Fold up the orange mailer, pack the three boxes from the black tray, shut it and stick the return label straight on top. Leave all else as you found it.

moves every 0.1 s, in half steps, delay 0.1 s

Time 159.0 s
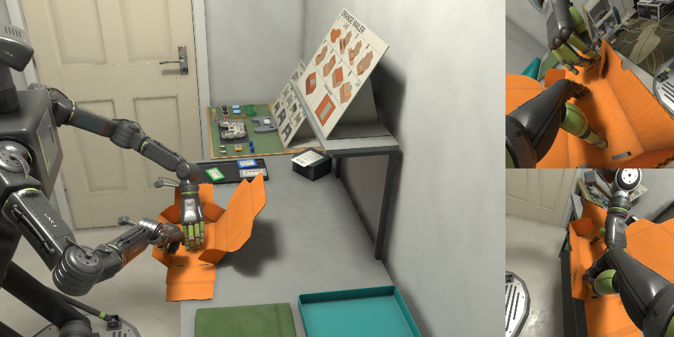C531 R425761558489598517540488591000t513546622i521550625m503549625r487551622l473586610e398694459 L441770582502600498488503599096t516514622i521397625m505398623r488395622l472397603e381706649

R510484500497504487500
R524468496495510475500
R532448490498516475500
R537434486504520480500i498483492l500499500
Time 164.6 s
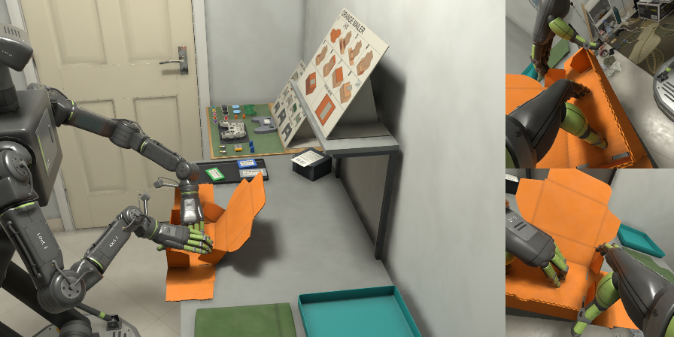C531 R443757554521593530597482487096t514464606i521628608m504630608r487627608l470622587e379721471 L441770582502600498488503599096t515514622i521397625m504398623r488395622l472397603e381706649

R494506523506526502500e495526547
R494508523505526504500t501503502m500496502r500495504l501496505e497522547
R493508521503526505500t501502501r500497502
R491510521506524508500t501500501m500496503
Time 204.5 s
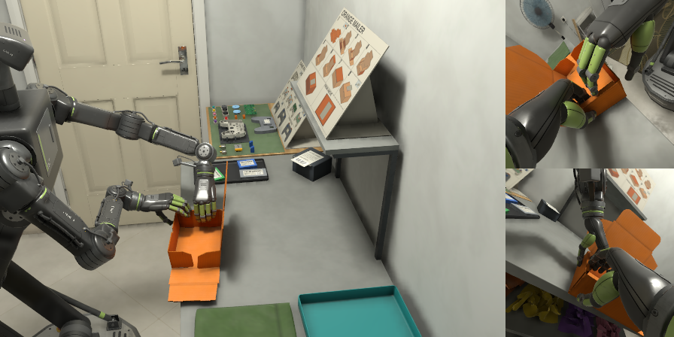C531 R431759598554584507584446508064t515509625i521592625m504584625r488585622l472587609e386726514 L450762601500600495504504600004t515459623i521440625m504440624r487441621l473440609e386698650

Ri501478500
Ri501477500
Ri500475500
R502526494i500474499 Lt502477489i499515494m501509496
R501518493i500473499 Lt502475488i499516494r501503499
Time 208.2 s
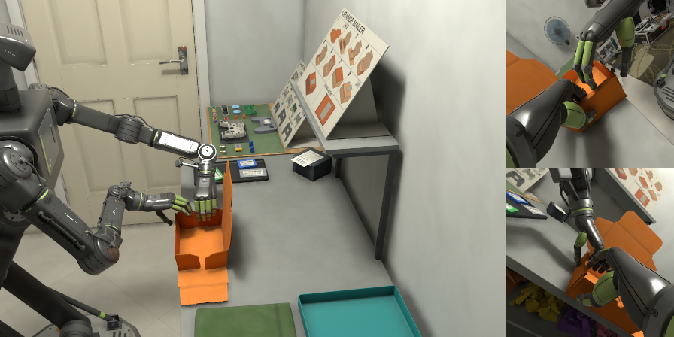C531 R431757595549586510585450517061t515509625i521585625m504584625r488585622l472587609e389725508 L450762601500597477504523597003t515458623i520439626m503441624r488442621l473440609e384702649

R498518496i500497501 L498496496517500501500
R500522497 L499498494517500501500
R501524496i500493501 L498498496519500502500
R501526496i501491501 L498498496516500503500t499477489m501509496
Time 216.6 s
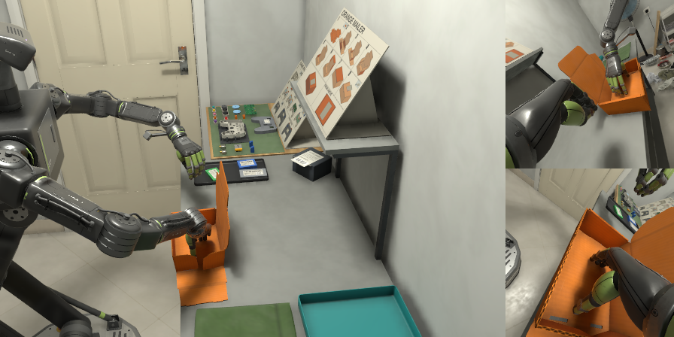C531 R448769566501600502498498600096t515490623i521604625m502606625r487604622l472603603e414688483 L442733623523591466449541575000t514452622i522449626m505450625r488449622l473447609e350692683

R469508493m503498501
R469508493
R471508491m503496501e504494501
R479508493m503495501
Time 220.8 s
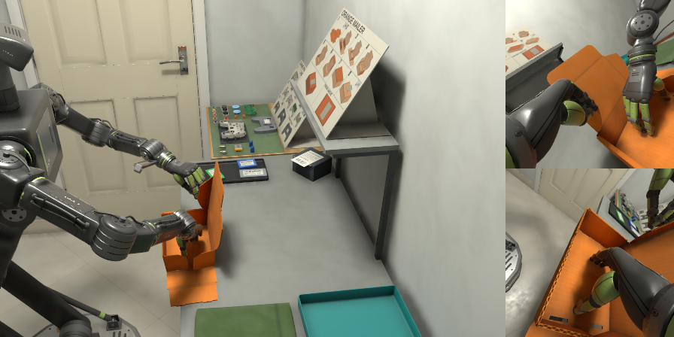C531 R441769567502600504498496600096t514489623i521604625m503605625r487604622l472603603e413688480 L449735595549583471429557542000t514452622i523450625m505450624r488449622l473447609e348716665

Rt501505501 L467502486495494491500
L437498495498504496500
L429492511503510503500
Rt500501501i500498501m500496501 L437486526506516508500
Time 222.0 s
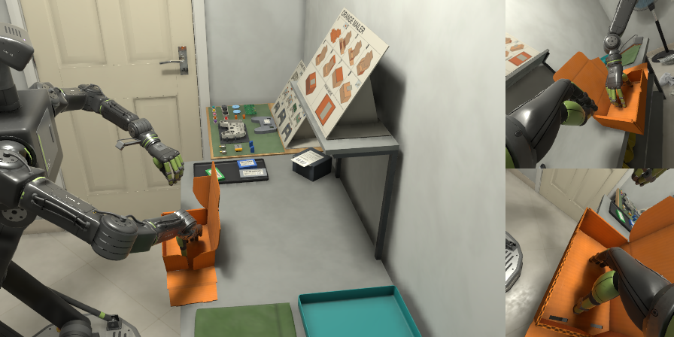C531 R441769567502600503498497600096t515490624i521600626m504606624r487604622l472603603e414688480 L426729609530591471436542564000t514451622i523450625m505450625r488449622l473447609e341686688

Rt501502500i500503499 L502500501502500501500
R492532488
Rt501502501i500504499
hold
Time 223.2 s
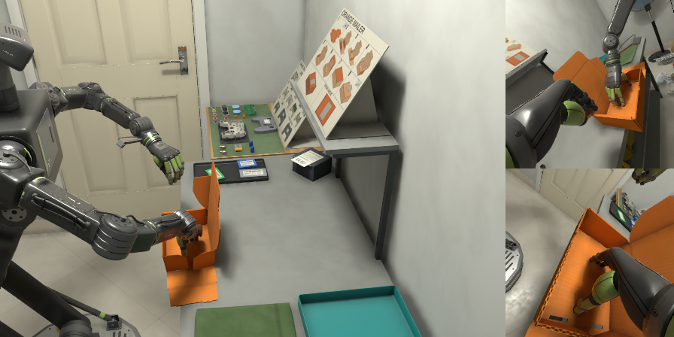C531 R441769567502600503498497600096t514490624i521601626m504606623r487604622l472603603e414688480 L426729609529591471436541565000t514451622i523450625m505450625r488449622l473447609e341685688

R490506490t501508502i500499500m501496502
R492476491t501506502i500501500m501497502
R493438499493496505500t501501500i501503499
R493404502495494503500t500497499m500501500e516438490
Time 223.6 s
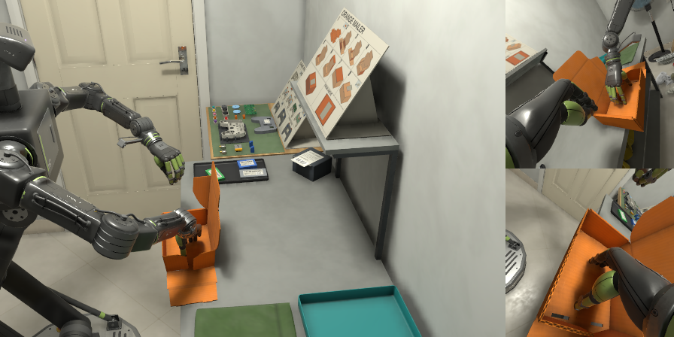C531 R440768566500600501497499600088t515497626i520597627m504603625r487604622l472603603e414686479 L427730609529591471436541565000t514451622i523450625m505450625r488449622l473447609e341685688

R485400487497498500500t500497499i500504499r500501499e507434472
R480412471500506500500t500495499i500506498m500503500r500502499l500501499e491446451 L497498497500502500500
R478442448508516499500t500493498i500508498m500504500r500503499l500502499e473462432 L504506480507510504500t504484491i497512494m500503497r500497500l499497500
R475470430514526496500i500506498m500504499r500503499l500503498e452482411 L512512460515518510500t502497498i498504497m500499499r500496500l499496500
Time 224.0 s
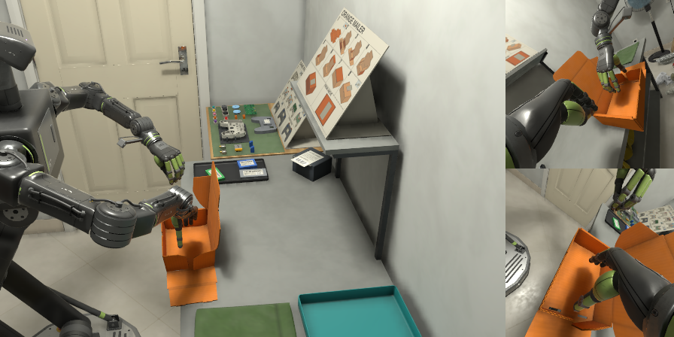C531 R438748563500600499497501600094t515493625i521601626m504604625r487605621l472603603e415673473 L427729609529591471436541565000t514451622i523450625m505450625r488449622l473447609e341685688

R473488423517530496500t500494498i500506498m500503499r500503499e438494408 L514514452520522514500t501521503i499486500m499483502r500484500l499484500
R474490424517530496500t500495497i500505497m500504498r500504499l500504498e432492413 L515514453521524512500t501518504i500487501m500490502r500491501l500491500
R473490426517530496500t500496498i500503498r500503499l500502498e425496421 L514514455520524511500t501522503i500487501m500485501r500491500l499488500
R472490427517530496500t500497498i500503498m500503498r500503498l499505496e417496424 L511514455520524511500t500505500i499495500m500499499r500499500l501499500
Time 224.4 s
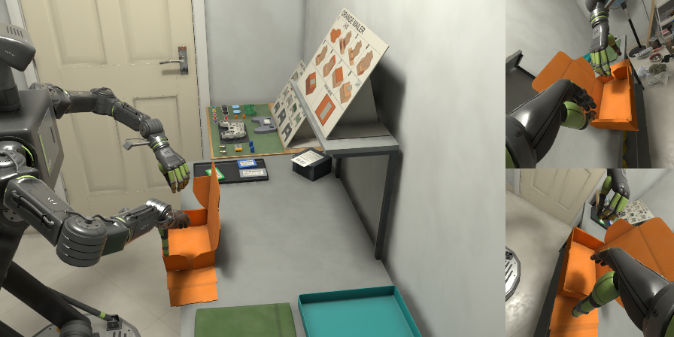C531 R433743547504599510518489598096t515485622i521608623m504609624r487609620l473605602e402670453 L429733601517597480445526579011t515465624i522440625m504438626r488437622l472435610e355690682

R472490427515530494500t500497499m500502499 L511516455520524511500t500512499i499488499m500488499r500491499l500489500
R473490429515530494500t503499499i500505497m500502499r500502499 L515520453520522511500t500501500i500496500m500499500r500496500l501498500
R475494430515532494500t503497498i500507496m500503499r500503499l500502499 L517528451518520510500t500513500i500488500m500487500r500486500l500487499
R474496434515530494500t500498498i500506496m500502499 L518536453514518509500t500504500i500497500m500497500r500495500l500492500
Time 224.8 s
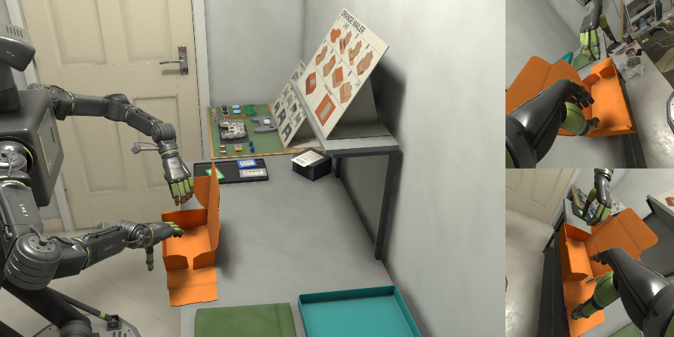C531 R428741531512597521539476589096t516482620i521607624m504612622r487612618l472609598e382669437 L432737591505600493459509591033t515477624i521428625m504429625r488431621l472427610e371692672

R480500455511522493500t498497498i501508495m500502498r500503498l500502499 L514534467509510505500t500515500i500486500m500485500r500487500l500485500
R486506476508516494500i501506496 L508526481t500523500i500478500m500478500r500482501l500484497
R489508488505512494500i501506496m500501499l500501499 L505522491t501527499i500477500m500476501r500478500l501483494
R488510490504510495500i500504497 L504522493m500481499r500483499l500487494e507504488
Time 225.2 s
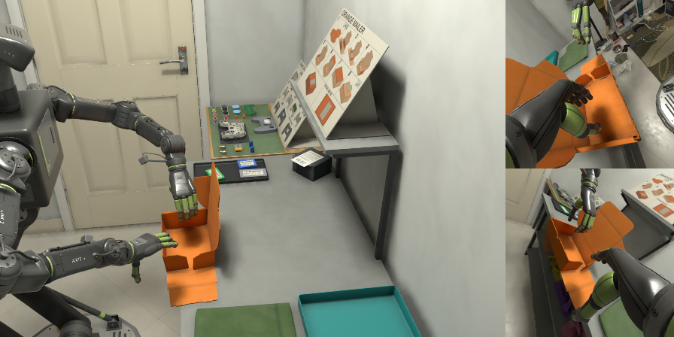C531 R424741520521594527553466578096t516480618i521611622m504614620r487615617l471612597e367669431 L436745583500600500467500594062t514491625i521414626m504414626r488416622l472410609e379694663

R489508488504510495500i500504497 L503520490500500500500i500494499r500488499
R488512490505510494500t500499500i500506496m500501500l500501499 L506522489i500496499m500496499
R484518492506512492500i500506496l500501499 L504532493r500496500l499496498
R482520493506514492500i500506496 L502534494
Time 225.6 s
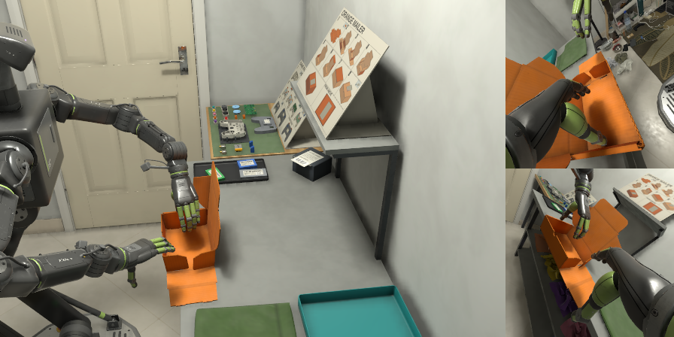C531 R422744517526592528558462572096t516479618i521612622m504615620r487616616l472612596e362671430 L437750581500600500466500594096t515510623i521398625m504396625r488397622l473400604e381696660

R482520493506516489500m500502499r500501499l500501499 L501536496
R481528492509520486500t500499499i500506496l500501499 L500546497
R476540488511524483500i500502498m500500499l500501500 L498560499
R473544488512526482500t498498499i501506496m500501499r500502499l500501499 L497552500
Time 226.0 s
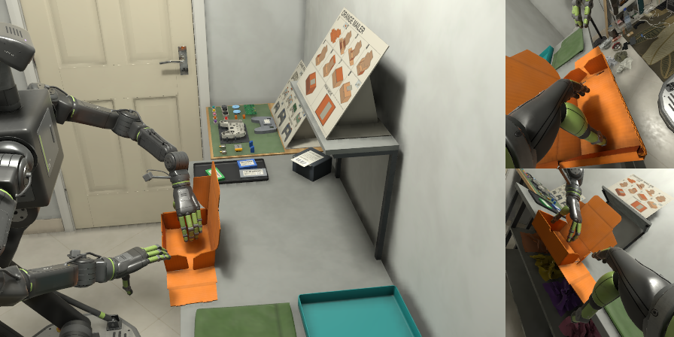C531 R420748515535589529562455564096t515479618i521614621m504616620r487616616l471613595e356676430 L438758580500600500466500594096t515510623i521396625m504396625r487395622l472397603e380700657

R472544487512528482500t500499499i501503497 L499534502
R475544487512528482500t499498499i501506496m500502499r500502499l500502498 L499524502
R475550487511528483500t500499499i500503497l500501500 L497522503
R476560491510526482500t500496497i500507494m500504497r500503497l500503498 L497514503
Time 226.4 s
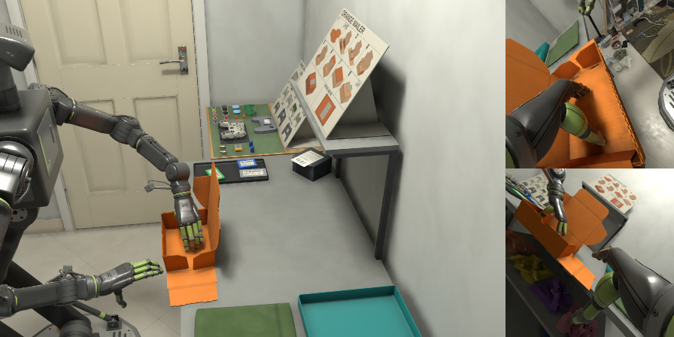C531 R414760511555579527567439542096t515477617i521615620m504618619r487618615l471615594e345690433 L438769579500600500467500594096t515510623i521396625m504396625r488395622l472397603e379704654

R482572493511526480500t500499499i500503496m500501499r501500500l501500500
R488588498510520482500t500493495i500508492m500506495r501506495l499505495
R500596503506512484500t500496498i500503497m500502499r500502499l500502498
R506602505503510487500t501492494i500509493m500509493r500508494l498506493
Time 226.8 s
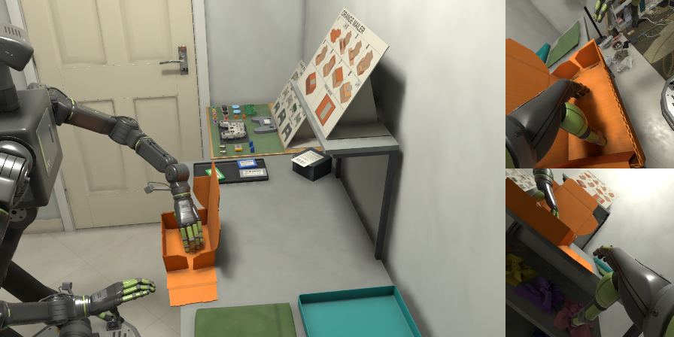C531 R411776509570569522564427524096t515473615i521620615m504621616r488621613l472617592e336708444 L438769579502600498466502594096t515510623i521396625m504396625r488395622l472397603e379705654

R505600507503508487500i500506495r500507494l499505494
R503566505502506491500 Lt499500500m499499501
R502524501t500498497
Rl500501499 Lm499499502
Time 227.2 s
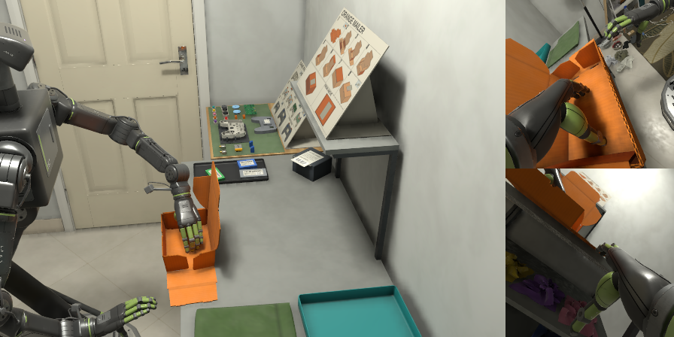C531 R412795511577560520557420518096t516466609i521628609m504629610r488629606l470624585e337723461 L438769579501600498467502594096t515511623i521396625m504396625r487395622l472397603e379705654

hold
hold
Lm499498501
R502500501
Lt500500499
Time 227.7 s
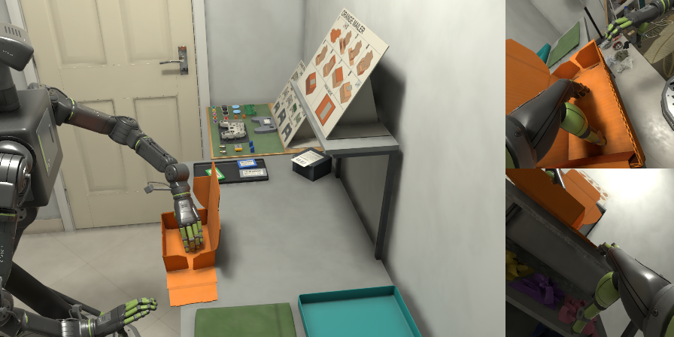C531 R412795511577561519558421518096t515465607i521629608m504630609r488630605l469625584e337723461 L438769579502600498466503594096t515510623i521396625m504396626r487395622l472397603e379705654

R503500500
Lt500499499m499498500
Lt500501500i500501500m500499500
Lt500495502i500504501m500501500
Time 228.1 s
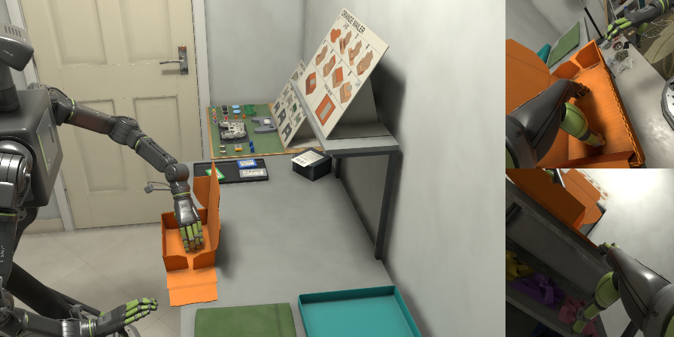C531 R412795511577561519558421518096t515465607i521629608m504630609r488630605l469625584e337724461 L438769579502600498467503594096t515510622i521396625m504396625r487395622l472397603e379705654

L497514503t500489503i500507502m500504501
L497518503t500486503i500507502
L497524503t500489503i500504501
L497530503i499500500m499503501
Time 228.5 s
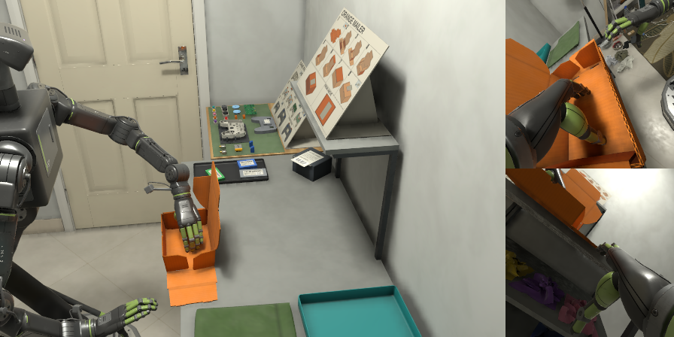C531 R412795510577561519558421518096t515465607i521629608m504630609r488630605l469625584e337724461 L438769579502600498466502594095t515509624i521402627m505396625r487395622l472397603e379705654

R502500501 L496530505t500493502i500498500m499501501
L495530506t500495501i500496499
Lt500496501m499500501
Lt500497501i500496499
Lt500498501m499499501
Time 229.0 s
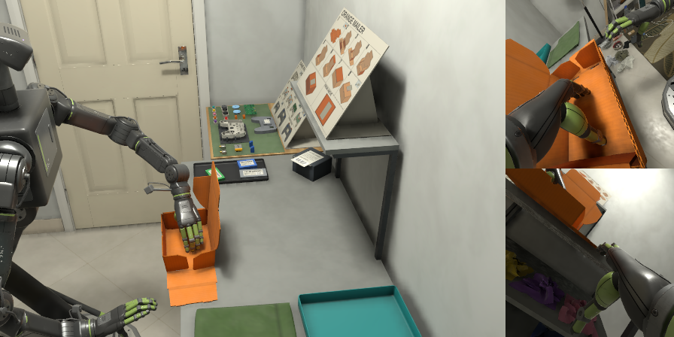C531 R412795511577561519558421518096t515465607i521629608m504630609r488630605l469625584e337724461 L438769579502600498467502594096t515510624i521402626m505397624r488395622l472397603e379705653

R509502505 L495532506
R524506512503500500500 L495534506t500498500i500498499
R536510519504500498500 L494536508
R543510520504502498500 Lt500498501
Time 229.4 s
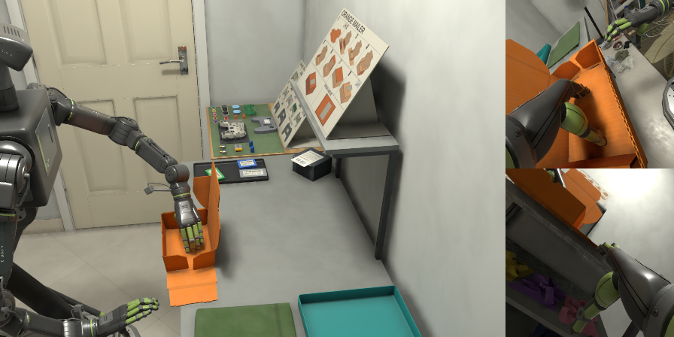C531 R414796512577560519558420518096t515465607i521629608m504630609r488630605l469625584e339725462 L438769578502600498466503594096t515512623i521398625m505398624r487395622l472397603e379705653

R544506516504502498500 Li500497499
R544500513
R538488508499500504500
R520472504497500510500 Lm499497501
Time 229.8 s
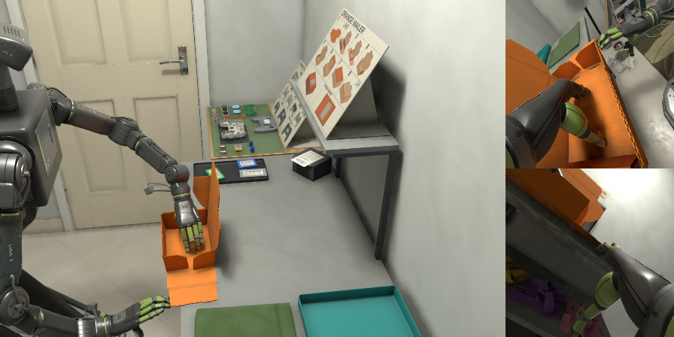C531 R423797515579558521556419515096t515465607i521629608m504630609r488630605l469625584e344728467 L439769578503600498467503594096t515512623i521399626m505399624r488395622l472397603e379705653

R506458502495500512500
R500452503497500513500
R499450504497500513500t500503503i500498501m500499501r500496504l501497504e472474464
R502446507496500515500i500497502m500498501
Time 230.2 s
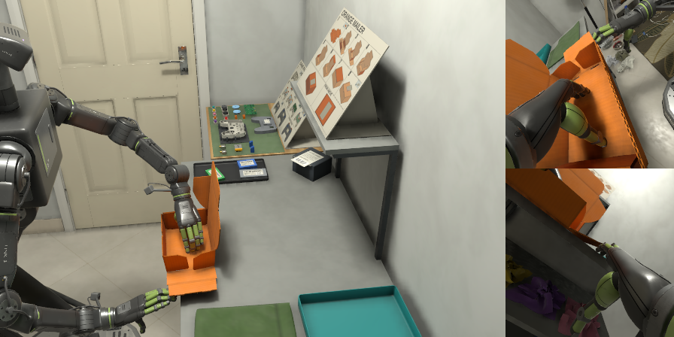C531 R425789516573565519563424517096t515465607i521629608m504629610r488630605l469625584e342723460 L438769578502600498466503594096t515512623i521399626m505399624r488395622l472397603e379705653

R504442508494498516500t500509506i500494503m500497501r500494505l502495505
R505440509494498516500t500517510i500491505m500494503r500495504l501496504
R507442511496500515500t500517509i500492504m500494502 L494536511
R509444515496500515500t500519509i500491504m500493503r500497502l500498502
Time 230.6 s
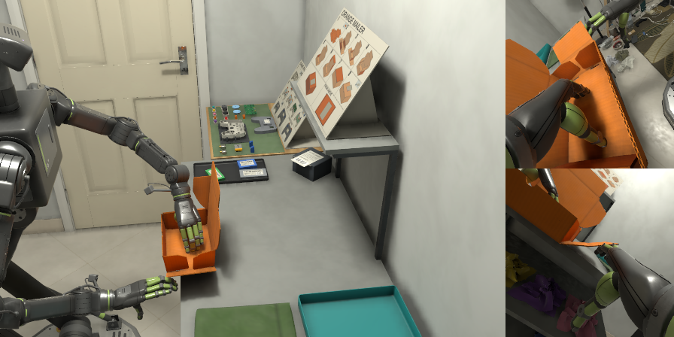C531 R424777517564574517572433520096t515474613i521620613m504625611r488624610l471619590e336717453 L438769578502600498466503594096t515512623i521399626m505399624r488395622l472397603e379705653

R511446522496502515500t500510504i500496502m500496502r500498502l500498502
R514450527495506512500t500512505i500495503m500496503r500498502
R519454531495508509500t500505502i500498502r500497502l501498503
R519456534495508509500t501512502i500494503m500494503r500495503l501496504
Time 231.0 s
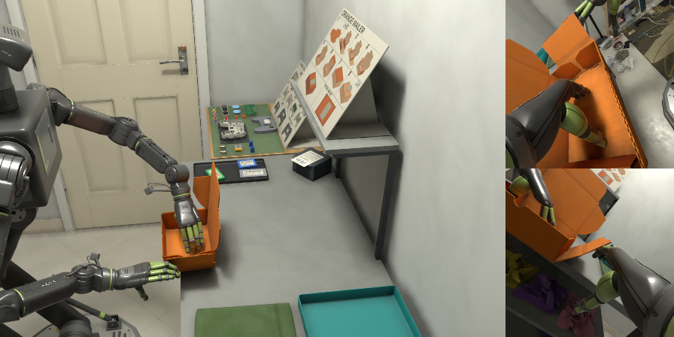C531 R426765521557581514578441520096t515492622i520611617m504619614r488621613l471617592e336715451 L439769578502600498466503594096t515512623i521399626m505399624r487395622l472397603e379705653

R517460532495502506500t500506501i500496503m500495504r500494504l500495505e537506505
R513468531494488498500t501511501i500493503m500493504r500495504l500495504e534496494
R513476531498476490500t500503500i500496502m500496503r500495503l500496503
R511482530499470486500t500511500i500492503m500493503r500495503l500495503
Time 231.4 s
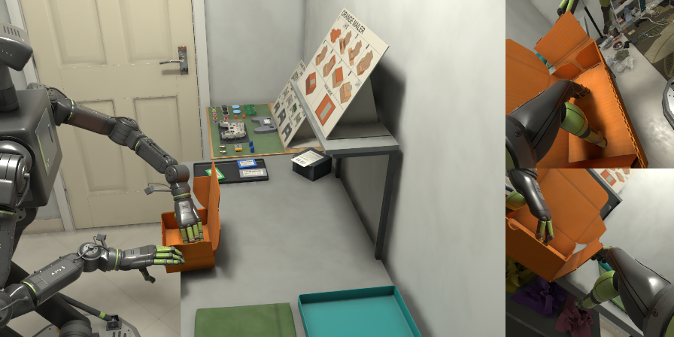C531 R429757528555583511580444522091t516503625i520605621m504612619r488615617l472612597e343717452 L439769578502600498466503594096t515512623i521399626m505399624r488395622l472397603e379705653

R514484527499468489500t500510501i501490505m500489506r500489503l500491506
R515488526501464496500t500515501i501487505m500488505
R516490521503464500500t499482499i501501501m500495503r500492501l500494504
R516492518503464503500i501507499
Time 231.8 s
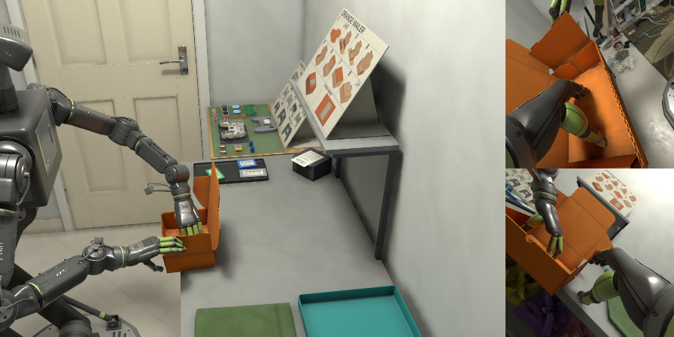C531 R431752534557578525567438540067t516515626i520594626m504601625r488604621l472603603e349713448 L439769578502600498466503594096t515512623i521399626m505399624r488395622l472397603e379705653

R514492517503468503500i501511498
R510496510i502508498
R503498505502496501500i502506499
hold
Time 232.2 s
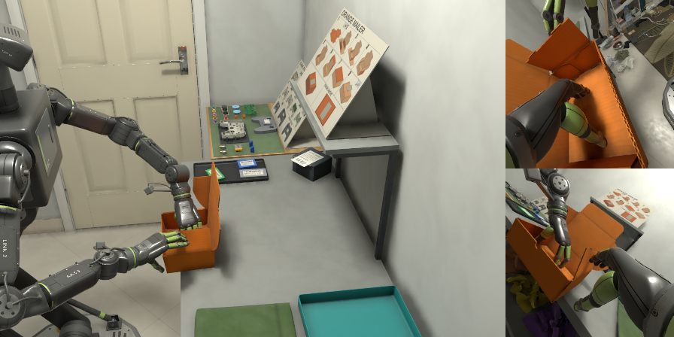C531 R434751537550578538558437552091t515494624i520600625m504600625r488601621l472600605e355709445 L439769578502600498467503594096t515512623i521399626m505399623r487395622l472397603e379705653

hold
R509502508503484503500t500503501i501499501r500498500l500498501
R517500511508470506500t500509501i500495501m500498500r500495500l501497502
R522498511508466506500t501518502i500490502m500496500
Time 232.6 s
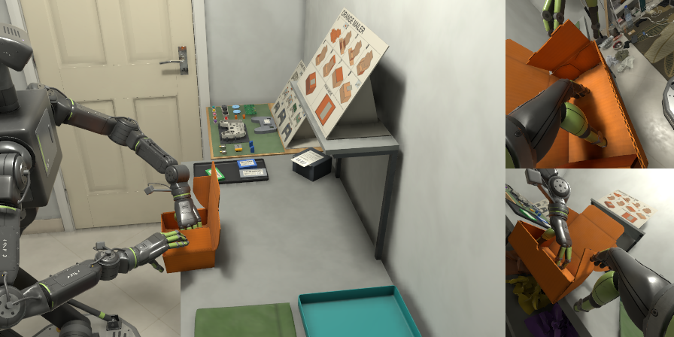C531 R434751538547578542556437554093t515494624i521603625m504600625r488601621l472600605e356709445 L439769578502600498467503594096t515512623i521399626m505399624r488395622l472397603e379705653

R522500511508466506500t501518501i500491501m500495500l500498501
R520502511509466505500t501521500i501490501m500494500r499498500l500499500
R520502511509466505500t500515499i501493500m500494500r499497500l500499500
R520504514506466502500t500514498i501493499m500493500r500495500l500497501e537518528
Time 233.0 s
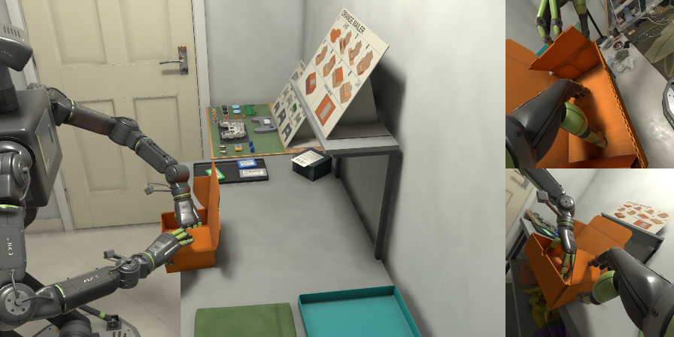C531 R437750541532575558543434562063t516514626i520589628m504595625r488596621l472596607e362709447 L439769578502600498466503594096t515512623i521399626m505399623r488395622l472397603e379705653

R520506514506466499500t501513496i501492497m500489499l500496502e539520535
R521508512507466498500t500503498i500496497m500493499l500496502
R523508513505464497500t499489500i501502498m500496500r500496501l500496501
R521508515504464498500t499479502m500501501r500494500l500496501
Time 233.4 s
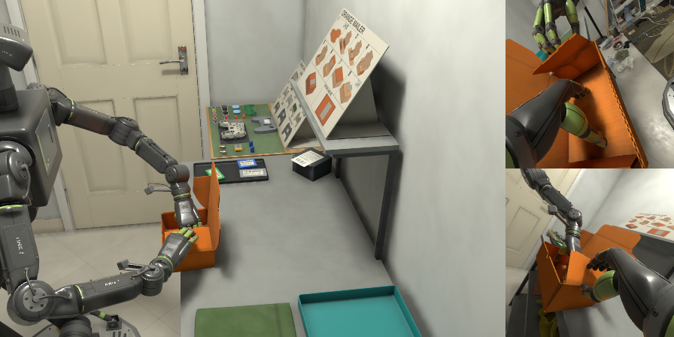C531 R440750544515571569526430567037t516530623i520580626m504584625r488591621l472592608e370713454 L439769578502600498467503594096t515512623i521399626m505399623r487395622l472397603e379705653

R521506515504466498500t499484501i501504499m500499500r500493500l500496500
R519506515501470498500t500491500m500499500r500496500
R514506514494474498500t500498500i500500499m500498500r500497500l500498500
R513506513491476498500l500498500
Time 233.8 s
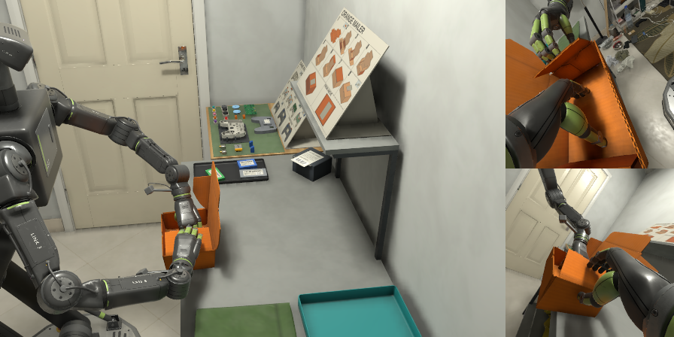C531 R444751546499568573506427568057t515511624i521583625m504584625r488585621l473586609e383714464 L439769578502600498467503594096t516512623i521399626m505399623r488395622l472397603e379705653

R513508513490478500500t500501500i500499500m499500500r500498500l500498500
R510510513484484497500t500506499i500497500m499500500
R507510514475492492500t500510499i500495500m500499500r500498500l500499500
R504510511472498493500t501515499i500492500m500496500l500499500
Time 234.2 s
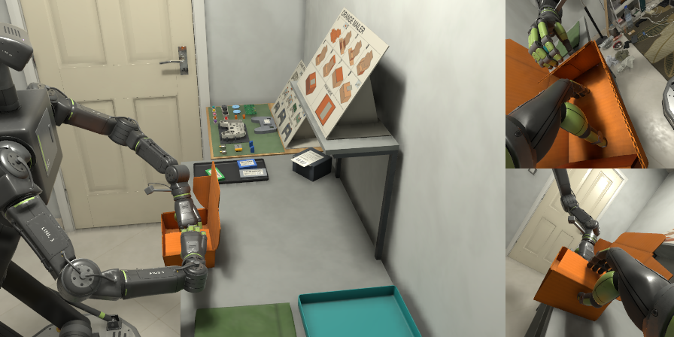C531 R445753549488574567493432573055t515512624i521582625m504582625r488582621l473584609e392712471 L439769578502600498467503594096t516512623i521399626m505399623r487395622l472397603e379705653

R505510509472498493500t500506500i500496500m500498500r500494500l500494500
R505512509471496494500t500503500i500498500
R505514509471496494500
R504514508472498493500t499504500i499496500m500497500r500496500l500496500
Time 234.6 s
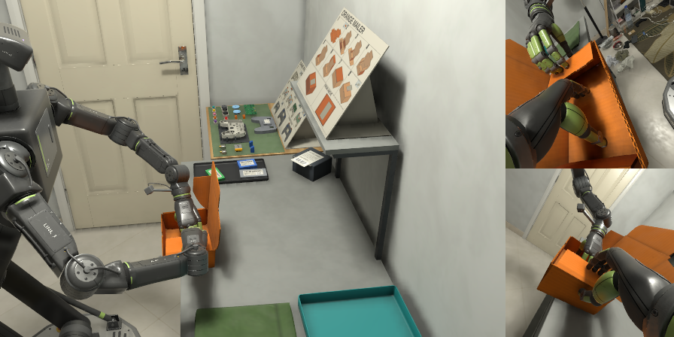C531 R446755550491587549488450586045t516519624i521578625m504580625r488577621l473579609e395707469 L439769578502600498467503594096t515513623i521399626m505399623r488395622l472397603e379705653

R504514508472498493500
R502520507468498495500t499505499
R502528507465500495500t500505499m500497500r500498500l500498500
R501534508465502495500i499496500
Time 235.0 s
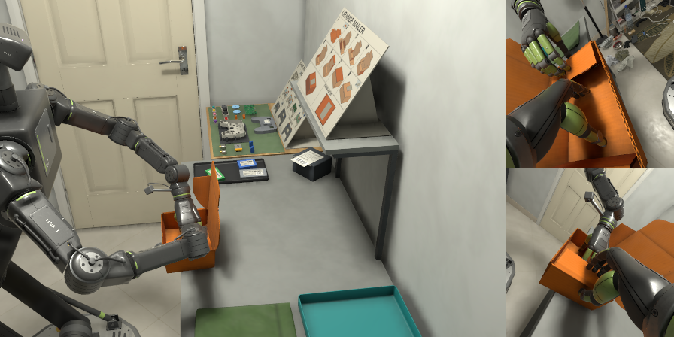C531 R446755550495595531484469594044t516519624i521577625m504579624r488574621l473575609e399702469 L438769579502600498466502594096t515512623i521398626m505398624r487395622l472397603e379705653

R502540507463502495500m500498501 L494538508
R502546507461500494500i499498501
R504528511467500493500t500505500i500498501r500499500
R502508504475502495500 L492538509
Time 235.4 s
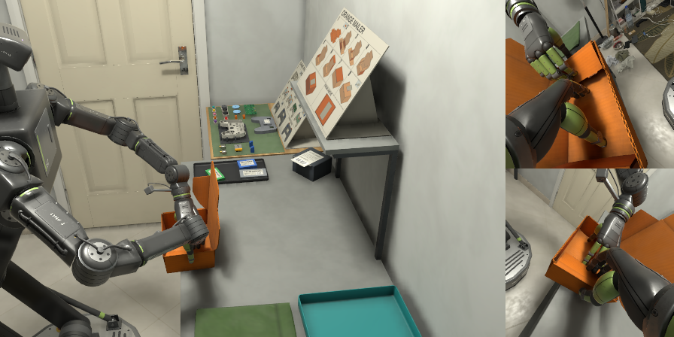C531 R446760551498600507483493598040t516520624i521574625m504576625r488572621l472574609e404698472 L439770578502600498466503594096t515513623i521399626m505399623r487395622l472397603e379705653

R500506500484500497500t499508499i500496500m500499500r500498500l500498500
R500508500487500497500t499508499i500495499m500498500r500497500l500497500 L492536509
R501508498488500498500i500495499l500497500
R501506496t500507499i500494499m500498500r500497500l500497500
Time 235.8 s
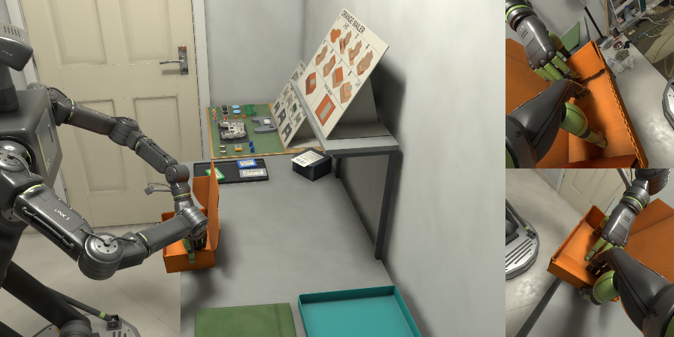C531 R447762550502600493484507598034t516524624i521572625m504573625r488570621l472572609e407696474 L439769578502600498466503594096t516513623i521399626m505399624r487395622l472397603e379705653

R501506493503500503500t500508498i500494499m500497499
R500504490515500504500t500509498i500493499l500498500
R503502487523500503500t500509499i500493499m500497500r500498500
R505500488527500504500t501508499i500492499m500497500r500497499l500499500
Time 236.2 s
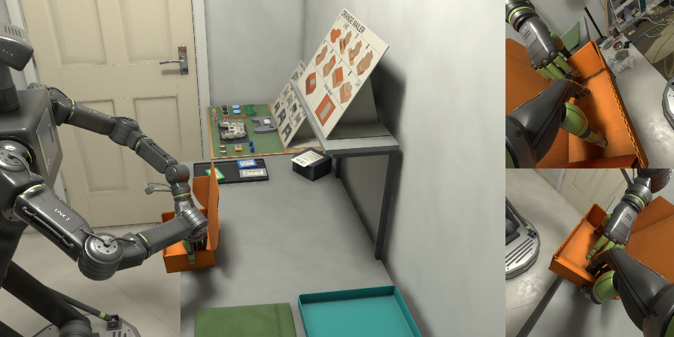C531 R447762549500600496484504599027t515528623i521570625m504571624r488568622l472569609e406696472 L439769578502600498467503594096t516513623i521399626m505399624r488395622l472397603e379705653

R503500490527500504500t501508498i499491498r500497499l500498500
R503502490527500504500t501509498i499490498m500496499r500496499l500497500
R503502490525500505500t501509497i499490497m500496499l500497500
R502500494515500504500t501509498i500490498m500496500
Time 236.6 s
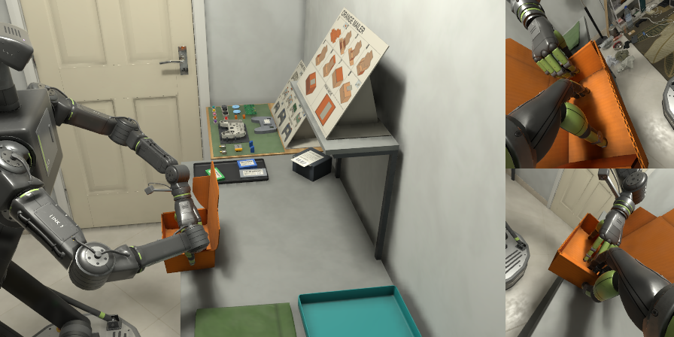C531 R447762547497599517484483597018t515534622i521566625m504568624r488566621l472567609e401701469 L439769578502600498467503594096t516513623i521399626m505399624r487395622l472397603e379705653

Rt502509497i500489497m500496499r500497499l500498500
Rt502510497r500496499
R503500500500500500500t502512496i500487496m500495498l500498500
Rt502513496m500495499
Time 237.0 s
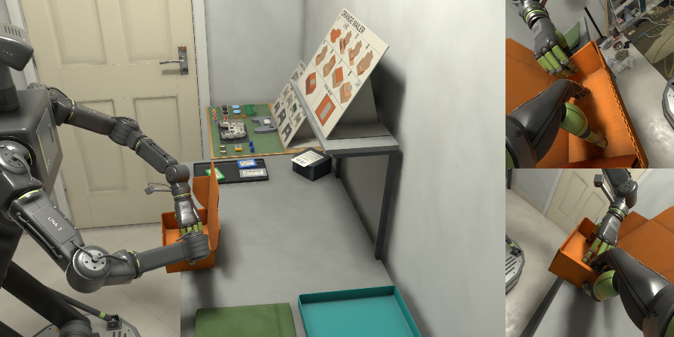C531 R447762547496597523484476596014t515536622i521564625m504565624r488564621l472564609e400702469 L439769578502600498467503594096t516513623i521399626m505399624r488395622l472397603e379705653

Rt502515495i499487496r500496499
Rt502516495i499486496m500495499l500498500
Rt502518494i499485495m500494498
Rt503519493i500484494r501496499l501498500
Rt503520493i499483494m501493498
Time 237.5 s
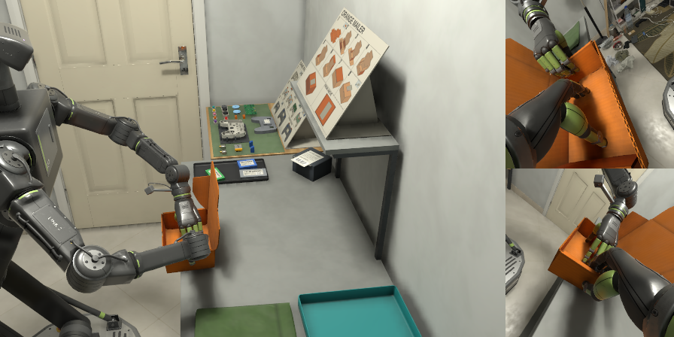C531 R447762547496597523484476596013t515536623i521563625m504564624r487564621l472563609e400702469 L439769578502600498467503594096t516513623i521399626m505399624r488395622l472397603e379705653

hold
hold
hold
R500502500e511482493
